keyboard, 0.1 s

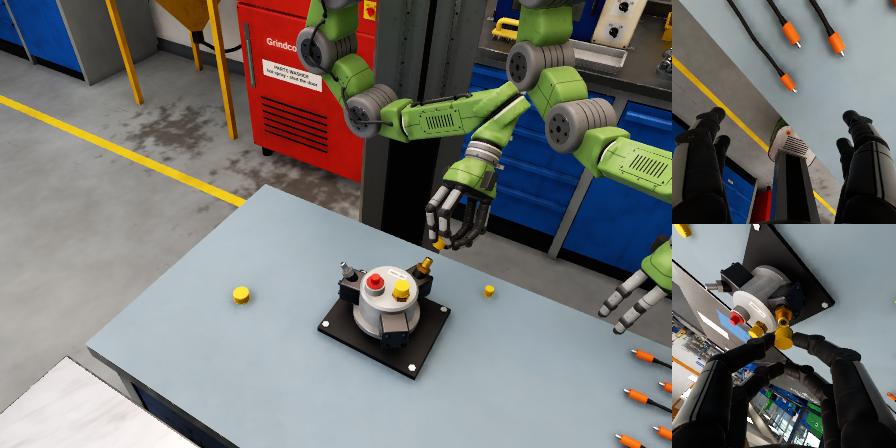R 201 620 616, -37 69 -62, 85 52 7, 15, tips 19 -15 146, 18 16 146, -18 6 143, -18 -7 143. L 549 696 529, 0 100 0, -94 0 -33, 126, tips 18 74 147, 18 -74 147, -18 -74 147, -18 74 147. Base. Camera 1684, 0 69 73, 100 -1 0

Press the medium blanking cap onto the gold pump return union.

R> a3 f6 s3 x14
